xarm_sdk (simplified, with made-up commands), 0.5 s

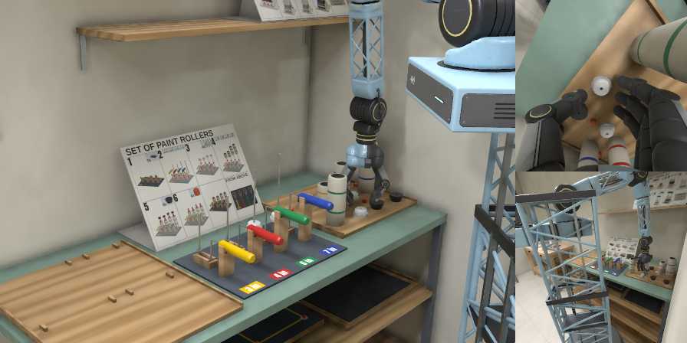R 175 -544 72, 0 -1 -100, 99 -12 0, 48, tips 0 -37 175, 30 35 178, 0 35 179, -30 35 178. Base. Camera 507 1262 750, 0 -95 -32, -100 0 1
arm.set_servo_cartesian([175.3, -544.3, 72.1, -180.0, 0.3, 83.0])
arm.set_gripper_position(268)
arm.move_thumb(0.0, -36.6, 175.5)
arm.move_index(30.3, 34.6, 177.8)
arm.move_middle(0.0, 34.7, 178.7)
arm.move_ring(-30.3, 34.8, 177.8)
base.move(0.0, 0.0, 0.0)

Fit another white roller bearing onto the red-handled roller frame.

arm.set_servo_cartesian([176.1, -543.8, 50.9, -180.0, 0.4, 83.0])
arm.set_gripper_position(270)
arm.move_thumb(0.0, -36.8, 175.4)
arm.move_index(30.3, 34.1, 177.5)
arm.move_middle(0.0, 34.7, 177.7)
arm.move_ring(-30.3, 34.3, 177.5)
